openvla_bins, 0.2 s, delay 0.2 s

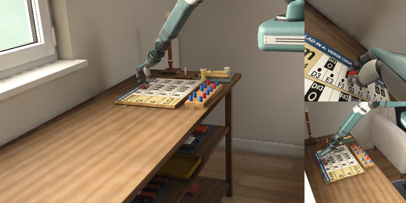R -38 -82 1865, 7 95 31, -79 -14 60, 7, tips 16 35 124, 24 57 126, 7 58 125. Base. Camera 1318, -7 -95 -31

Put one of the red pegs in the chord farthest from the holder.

128 128 128 128 128 128 47 128 123 128 129 134 128 128 133 128 128 128 128
